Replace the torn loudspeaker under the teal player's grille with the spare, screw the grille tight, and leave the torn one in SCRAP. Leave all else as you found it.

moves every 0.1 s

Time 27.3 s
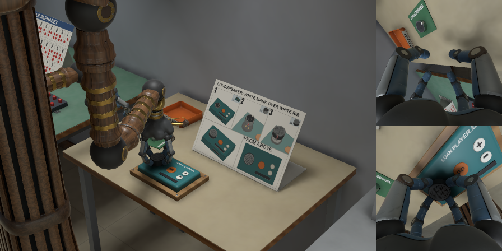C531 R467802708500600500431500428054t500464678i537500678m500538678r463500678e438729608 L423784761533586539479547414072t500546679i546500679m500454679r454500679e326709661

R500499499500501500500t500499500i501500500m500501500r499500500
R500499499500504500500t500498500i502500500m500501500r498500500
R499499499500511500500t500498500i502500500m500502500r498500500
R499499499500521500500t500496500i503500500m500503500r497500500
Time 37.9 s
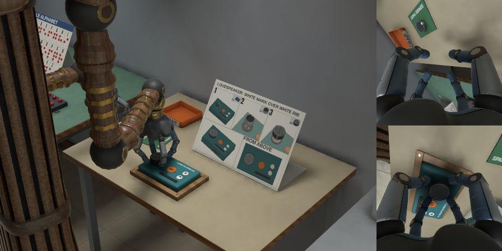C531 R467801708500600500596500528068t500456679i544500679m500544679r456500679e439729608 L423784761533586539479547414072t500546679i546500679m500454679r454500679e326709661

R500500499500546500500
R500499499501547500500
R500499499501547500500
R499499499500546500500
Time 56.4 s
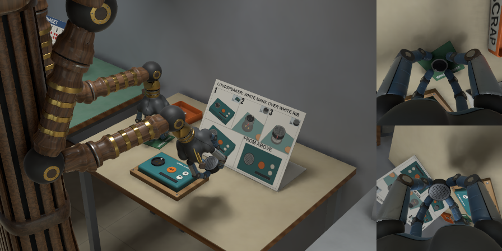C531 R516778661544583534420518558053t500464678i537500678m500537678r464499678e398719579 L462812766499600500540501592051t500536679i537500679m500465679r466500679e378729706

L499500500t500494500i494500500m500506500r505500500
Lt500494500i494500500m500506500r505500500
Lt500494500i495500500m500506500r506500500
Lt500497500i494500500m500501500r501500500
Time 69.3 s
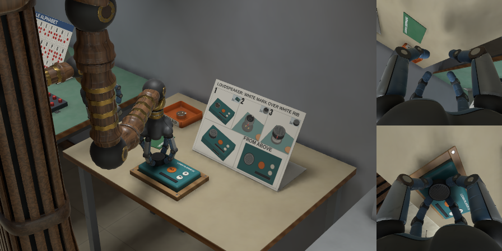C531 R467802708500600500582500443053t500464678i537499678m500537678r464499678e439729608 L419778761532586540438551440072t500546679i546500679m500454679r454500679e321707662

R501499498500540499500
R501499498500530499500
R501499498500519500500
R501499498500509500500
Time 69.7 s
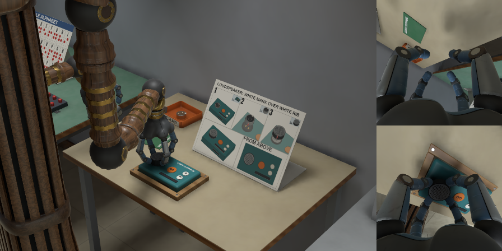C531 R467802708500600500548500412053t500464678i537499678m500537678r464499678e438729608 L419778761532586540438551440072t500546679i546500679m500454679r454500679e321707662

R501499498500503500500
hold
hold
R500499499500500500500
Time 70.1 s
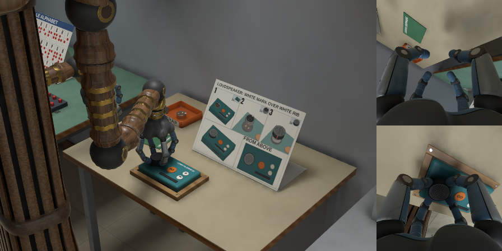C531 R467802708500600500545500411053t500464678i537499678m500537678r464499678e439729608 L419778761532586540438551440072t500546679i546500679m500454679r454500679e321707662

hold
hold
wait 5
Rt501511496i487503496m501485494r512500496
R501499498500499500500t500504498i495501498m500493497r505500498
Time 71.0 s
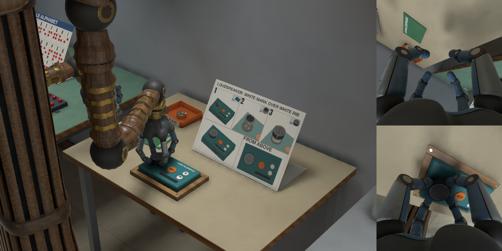C531 R467802708500600500545500411054t500463679i537500678m499537678r463499678e439729608 L419778761532586540438551440072t500546679i546500679m500454679r454500679e321707662

R501499498500498500500t500499500i501500500m500501500r499500500
R501499498500497500500t500499500
R501500498500491500500t500499500i502500500m501502500r499501500
R500500498500482500500t500499500i502500500m501502500r499501500
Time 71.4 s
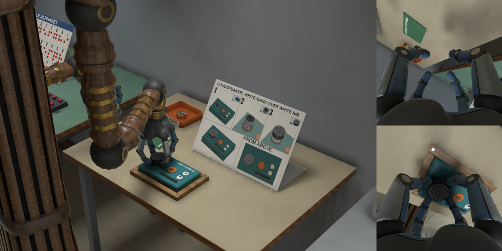C531 R468802708500600500555500416058t500460679i539499678m500539679r461498679e439729608 L419778761532586540438551440072t500546679i546500679m500454679r454500679e321707662

R500500498500469500500t500496499i504500500m500505500r497501499
R500499499500458500500t500495499r496501499
R499499499500454500500i503501501r496501500
R499499499500453500500t500499501m500502500
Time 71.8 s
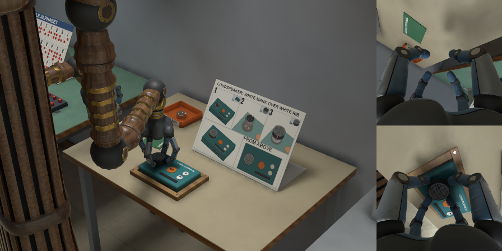C531 R468801708500600500594500465068t500456678i543500678m499543679r457500678e439729608 L419778761532586540438551440072t500546679i546500679m500454679r454500679e321707662

R499500499500453500500r499500501
R500500499500453500500i501500500
R500499499500454500500
R499499499500454500500
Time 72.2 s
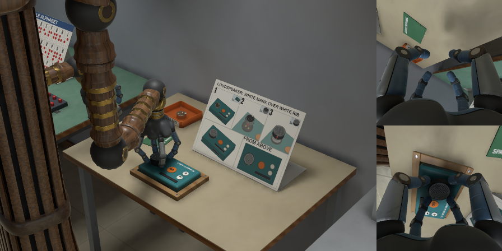C531 R468801708500600500593500536068t500456679i544500679m499544679r456500679e439729608 L419778761532586540438551440072t500546679i546500679m500454679r454500679e321707662

R499499499500454500500
R500500499500453500500
R500500499500453500500
R500499499500454500500
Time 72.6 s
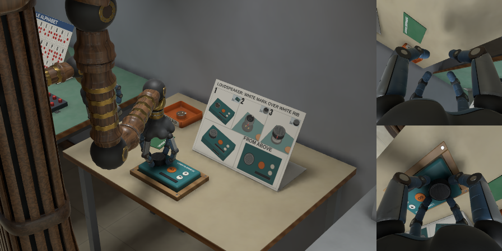C531 R468802708500600500546500589068t500456679i544500679m499544679r456500679e439729608 L419778761532586540438551440072t500546679i546500679m500454679r454500679e321707662

R500499499500454500500
R499499499500454500500
R499499499500453500500
R500499499500453500500
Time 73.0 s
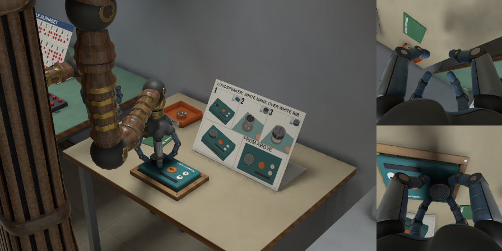C531 R468801708500600500476500597068t500456679i544500679m499544679r456500679e439729608 L419778761532586540438551440072t500546679i546500679m500454679r454500679e321707662

R500500499500454500500
R500500499500454500500
R500499499500454500500
R499499499500454500500
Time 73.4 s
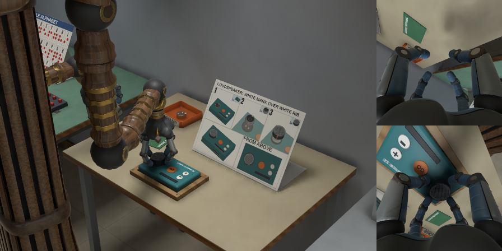C531 R468801708500600500418500558068t500456679i544500679m499544679r456500679e439729608 L419778761532586540438551440072t500546679i546500679m500454679r454500679e321707662

R499499499501453500500
R499499499501453500500
R499500499500454500500
R500500499500454500500
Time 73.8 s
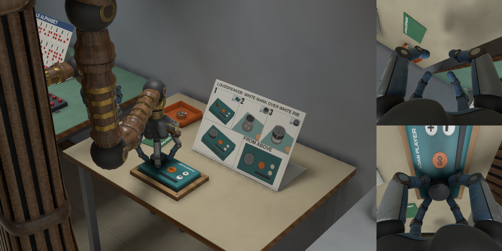C531 R468801708499600500401499489068t500456679i544500679m499544679r456500679e439729608 L419778761532586540438551440072t500546679i546500679m500454679r454500679e321707662

R500499499500454500500
R500499499500458500500
R500499499500465500500
R500499499501475500500
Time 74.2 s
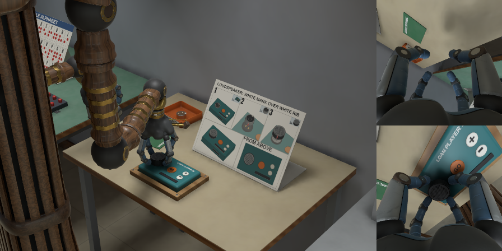C531 R468801708499600499424499435068t500456679i544500679m499544679r456500679e439729608 L419778761532586540438551440072t500546679i546500679m500454679r454500679e321707662

R499500499501485500500
R499500498500493499500
hold
R500499499500500500500
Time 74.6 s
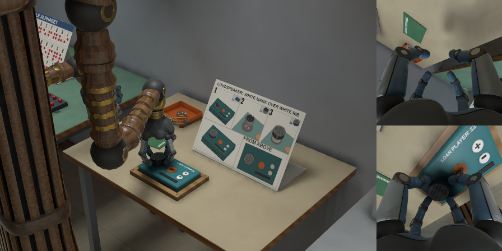C531 R468801708500600500431500428068t500456679i544500679m499544679r456500679e439729608 L419778761532586540438551440072t500546679i546500679m500454679r454500679e321707662

hold
Rt500502500i499500500m501499500r501500500
Rt500506500i495500500m501495500r505500500
hold
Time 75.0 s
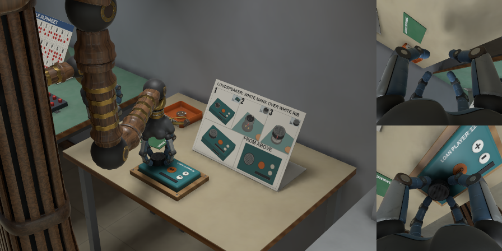C531 R468801708500600500431500428061t500460679i541500679m500541679r459500679e439729608 L419778761532586540438551440072t500546679i546500679m500454679r454500679e321707662

Rt500506500i495500500m500495500r505500500
R499500499500501500500i495500500m500495500r500501500
R499500499500502500500t500505498i494500498m500494498r507500498
R499500499500503500500t500510495i488500494m500487494r515500493
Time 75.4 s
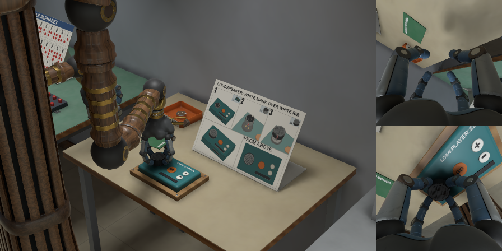C531 R468801708500600500429500430054t500463679i536500678m501538679r461500679e439729608 L419778761532586540438551440072t500546679i546500679m500454679r454500679e321707662

R500500499500511500500t500512495i486500494m499485493r518500493
R500499499500522500500t500510495i489500495m498487494r514500494
R500498498500533500500t500510495i488500495m498486494r515499494
R500499498500542500500
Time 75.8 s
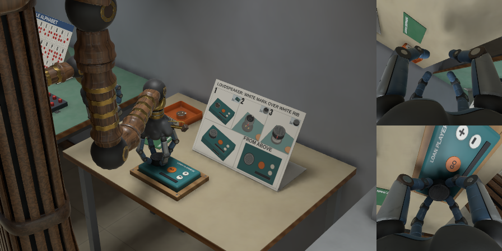C531 R468802708500600500407499462053t500464678i535500677m501537678r462500678e439729608 L419778761532586540438551440072t500546679i546500679m500454679r454500679e321707662

R500499499500545500500t500512495i486500494m498484493r517499493
R500498499500546500500t500513494i485500493m498482492r519499492
R500498499500546499500i484500493
R500498499500546499500
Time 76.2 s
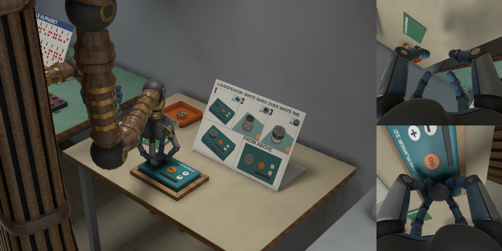C531 R467802708500600500405500532053t500465678i535500677m501537678r462500678e439729608 L419778761532586540438551440072t500546679i546500679m500454679r454500679e321707662

R501498499500545500500m498481492r520498492
R501498499500545500500
R501498499500546500500
R501498499500546500500
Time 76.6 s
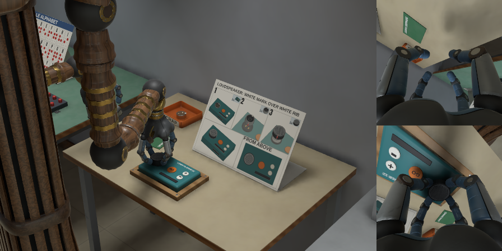C531 R467802708500600500448500586052t500465678i535500677m501537678r463500678e439729608 L419778761532586540438551440072t500546679i546500679m500454679r454500679e321707662

R501498499500546500500
R501498499500546499500
R502498499500545499500
R502498499500545500500
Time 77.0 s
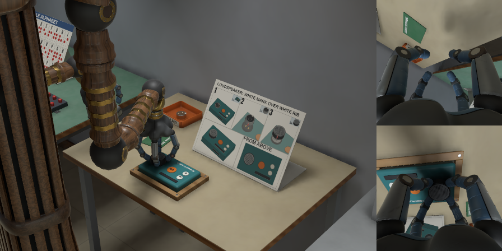C531 R467802708500600500516500599052t500465678i535500677m502537678r463500678e439729608 L419778761532586540438551440072t500546679i546500679m500454679r454500679e321707662

R502498498500546500500
R502498498500546500500t500513495m496482492r518497492
R502499498500546500500
R502499498500546500500
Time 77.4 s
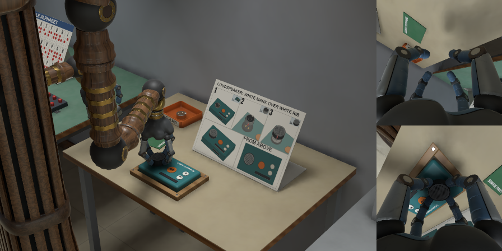C531 R467802708500600500576500565053t500464678i535500677m502536678r463500678e439729608 L419778761532586540438551440072t500546679i546500679m500454679r454500679e321707662

R502498498500546500500
R501498498500546500500i485501494m495483493r517498493
R501499497500545500500
R501499497500545500500
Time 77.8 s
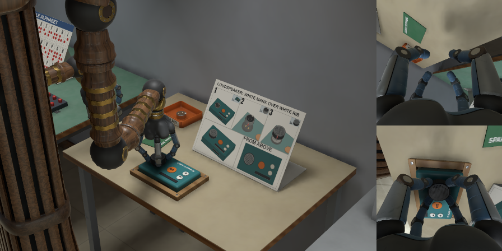C531 R467802708500600500600500500053t500464678i535500677m501536677r463499678e439729608 L419778761532586540438551440072t500546679i546500679m500454679r454500679e321707662

R501498497500546500500t500512495i486501495m496485494r516498494
R501499497500546500500
R500499497499546500500m496486494
R500499497499543500500t500512495i488501495r515499494
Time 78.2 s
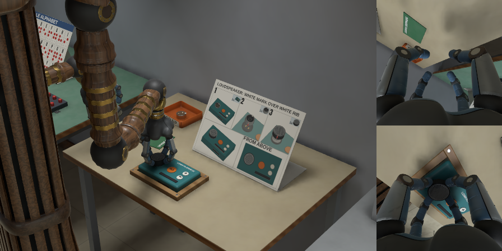C531 R468802708500600500576500435053t500463679i535500677m500536678r462499678e439729608 L419778761532586540438551440072t500546679i546500679m500454679r454500679e321707662

R500499497500537499500m497487495
R500499497500528499500
R500499497500518500500t500511495i489501495
R500499498500510500500
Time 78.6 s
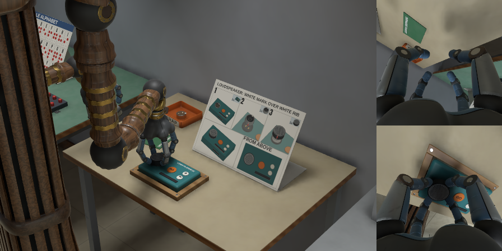C531 R468802708500600500547500412053t500463679i535500677m500536678r462499678e439729608 L419778761532586540438551440072t500546679i546500679m500454679r454500679e321707662

Rm497488495r515499494
Rt500512495m497487494r516499493
hold
Rt500513495i488500495m498486494r517499493
Rt500507497i493500497m499492497r510500496
Rt500501500i499500500m500499500r501500500
R500499498500499500500t500499500i501500500m500501500r499500500
R499499498500498500500t500499500i502500500m500502500r499500500
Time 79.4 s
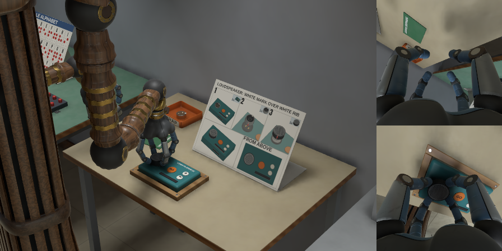C531 R468802708500600500546500411056t500462679i536500678m500537678r461498679e439729608 L419778761532586540438551440072t500546679i546500679m500454679r454500679e321707662

R499499498500495500500t500498500i502500500m500502500r498500500
R499499498500487500500i502500500m500503500r498500500
R500499499500476500500t500496499i503500500m500503500r497500500
R500500499500464500500
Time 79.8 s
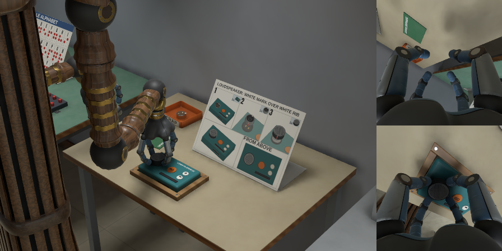C531 R468802708500600500563500422062t500459679i539500678m500540678r458498679e439729608 L419778761532586540438551440072t500546679i546500679m500454679r454500679e321707662

R499500499500456500500i502500500
R499499499500454500500t500499500i503500500m500502500r499501500
R500499499500453500500i503500501m500502501
R500499499500453500500m500502501r499501500
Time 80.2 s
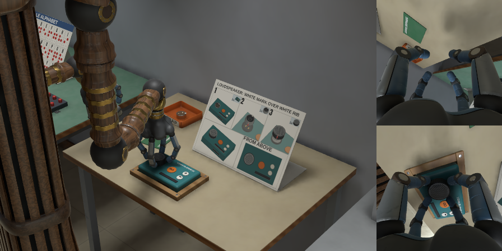C531 R468802708500600500598500481066t500456678i542500678m500542678r457499679e439729608 L419778761532586540438551440072t500546679i546500679m500454679r454500679e321707662

R500500499500454500500i502500501r499501500
R500500499500454500500m500501500
R500499499500454500500
R499499499500453500500
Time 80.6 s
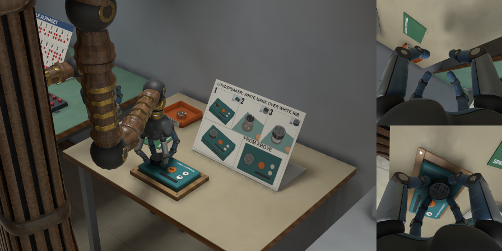C531 R468802708500600500586500550067t500456678i544500679m500544679r456500679e439729608 L419778761532586540438551440072t500546679i546500679m500454679r454500679e321707662

R499500499500453500500
R500500499500454500500
R500499499500454500500
R500499499500454500500
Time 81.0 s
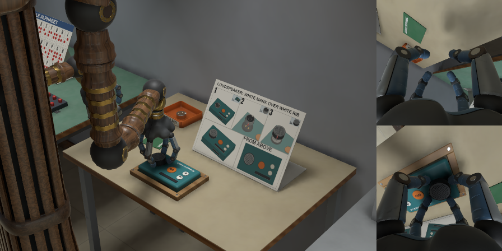C531 R468802708500600500531500595068t500456678i544500679m500544679r456500679e439729608 L419778761532586540438551440072t500546679i546500679m500454679r454500679e321707662

R500499499500454500500
R500500499500453500500
R499500499500453500500
R499499499500454500500
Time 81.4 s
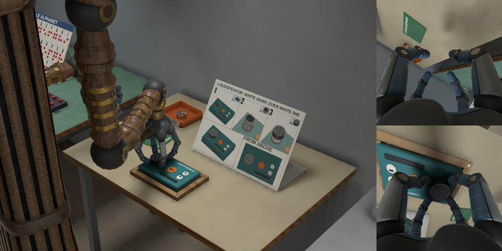C531 R468802708500600500461500592068t500456678i544500679m500544679r456500679e439729608 L419778761532586540438551440072t500546679i546500679m500454679r454500679e321707662

R499499499500454500500
R500499499500453500500
R500500499500453500500
R500500499501454500500
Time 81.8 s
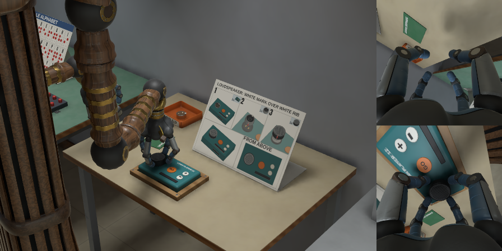C531 R468802708500600500410500543068t500456678i544500679m500544679r456500679e439729608 L419778761532586540438551440072t500546679i546500679m500454679r454500679e321707662

R500499499501454500500
R499499499500454500500
R499499499500454500500
R499500499500455500500
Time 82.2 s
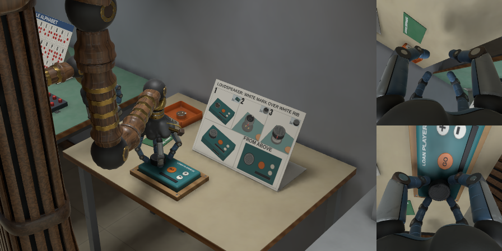C531 R468802708499600500404499473068t500456678i544500679m500544679r456500679e439729608 L419778761532586540438551440072t500546679i546500679m500454679r454500679e321707662

R499500499500460500500
R500499499501468500500
R500499499501479500500
R500500498500489499500
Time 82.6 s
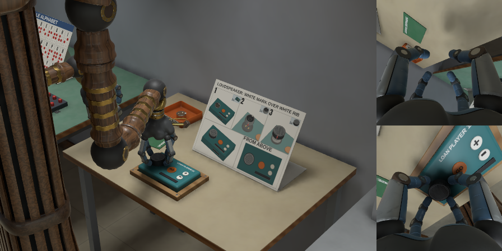C531 R468802708499600500428500431068t500456678i544500679m500544679r456500679e439729608 L419778761532586540438551440072t500546679i546500679m500454679r454500679e321707662

R500500498500496499500
R500499499500499500500
hold
hold
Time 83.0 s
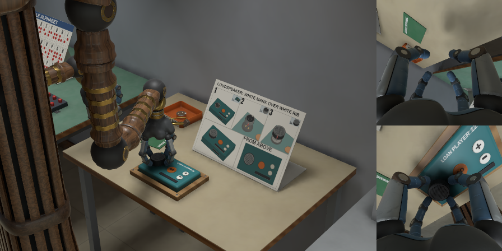C531 R468802708500600500431500428068t500456678i544500679m500544679r456500679e439729608 L419778761532586540438551440072t500546679i546500679m500454679r454500679e321707662

Rt500502501i497500500m500497500r503500500
Rt500504501i495500500m500495500r505500500
R499500499500501500500t500504500i495500500m500495500r505500500
R499500499500502500500t500506500i495500500m500495500r505500500
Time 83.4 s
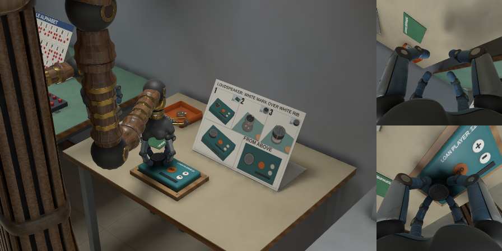C531 R468802708500600500430500429059t500460679i539500679m500539679r460500679e439729608 L419778761532586540438551440072t500546679i546500679m500454679r454500679e321707662

R500499499500502500500t500502499i497500499m500497499r503500499
R500499499500505500500t500507497i489500496m500489496r511500496
R500500499501515500500t500512494i483500492m500482492r518500492
R500499499501525500500t500512495i483500493m500482492r519500492
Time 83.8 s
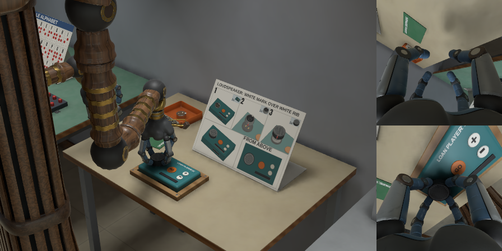C531 R468802708500600500419500441053t500464678i535499677m500536678r462500678e439729608 L419778761532586540438551440072t500546679i546500679m500454679r454500679e321707662

R500499499500535500500t500512495i482501492m499481491r520500491
R500499499500543500500t500514494i481501491m499479490r522499490
R500498499500546500500t500513494
R500498499500546500500
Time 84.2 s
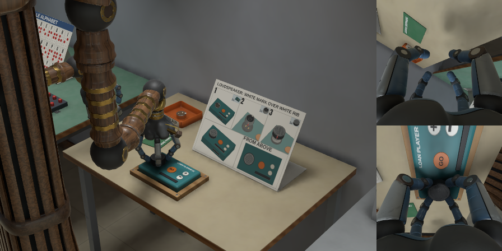C531 R468802708500600500400500502052t500464677i535500677m500536678r462500678e439729608 L419778761532586540438551440072t500546679i546500679m500454679r454500679e321707662

R500498499500545500500
R501498499500545500500
R501498499500546500500i481500491r522499490
R501498499500546500500
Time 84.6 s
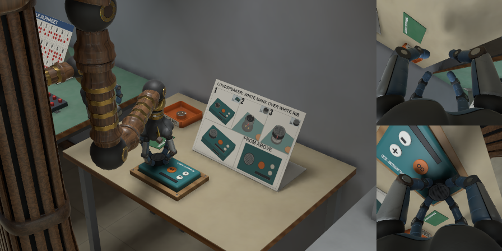C531 R467802708500600500425500566052t500464677i535500677m500536678r463500678e439729608 L419778761532586540438551440072t500546679i546500679m500454679r454500679e321707662

R501498499500546500500m499478490
R501498499500546500500i480500491
R502498499500546500500
R502498499500545500500
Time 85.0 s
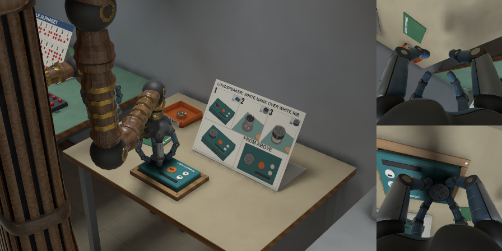C531 R467802708500600500486500599052t500464677i535500677m501536678r463501678e439729608 L419778761532586540438551440072t500546679i546500679m500454679r454500679e321707662

R502498499500545499500
R502498498500546499500
R502498498500546500500
R502499498500546500500m497479490
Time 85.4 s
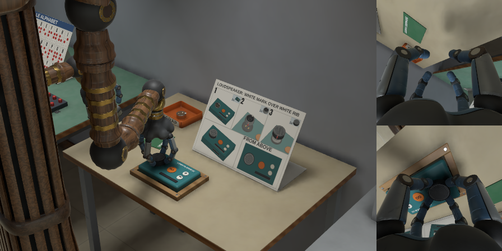C531 R467802708500600500554500584052t500464677i535499677m501536678r463501678e439729608 L419778761532586540438551440072t500546679i546500679m500454679r454500679e321707662

R502499498500546500500
R502498498500546500500
R502498498500546500500
R501498497500545500500
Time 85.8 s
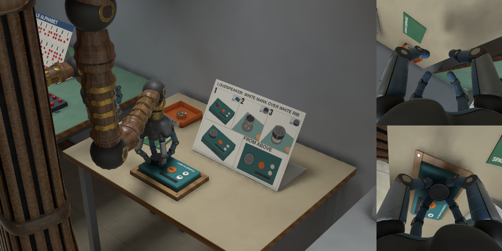C531 R467802708500600500596500529052t500464678i535499677m501536677r463500678e439729608 L419778761532586540438551440072t500546679i546500679m500454679r454500679e321707662

R501499497500545500500t500514494i479502490m497479490r522499490
R501499497499546500500
R501498497499546500500
R501498497500546499500
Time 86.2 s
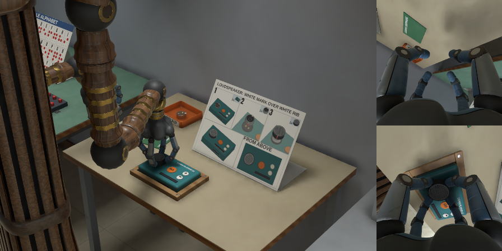C531 R468802708500600500592500460052t500464678i535499677m500536677r463499678e439729608 L419778761532586540438551440072t500546679i546500679m500454679r454500679e321707662

R500498497500546499500
R500498497500541500500
R500498497500535500500
R500498498500525500500
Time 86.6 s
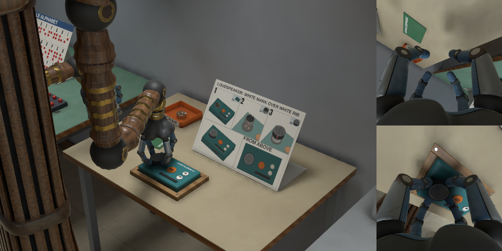C531 R468802708500600500554500416052t500464678i535499677m500535677r463499678e439729608 L419778761532586540438551440072t500546679i546500679m500454679r454500679e321707662

R500498498500515500500
R500498498500507500500
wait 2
Rt500510496i486501494m498487495r515500494
Rt500502499i497500499m500497499r504500499
Rt500499500i501500500m500501500r499500500
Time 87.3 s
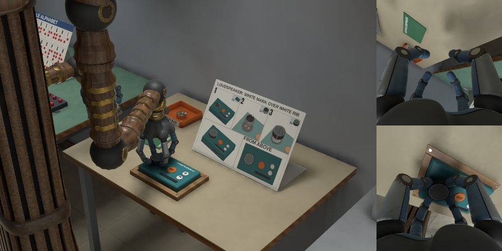C531 R468802708500600500546500411054t500462678i535499677m500536678r462499678e439729608 L419778761532586540438551440072t500546679i546500679m500454679r454500679e321707662

R500499498499497499500t500499500i501500500m500501500r499500500
R500499498500490499500t500499500i502500500m500502500r499500500
R499499499500481500500t500498500i502500500m500502500r498501500
R499499499500469500500t500497500i503500500m500503500r497501500
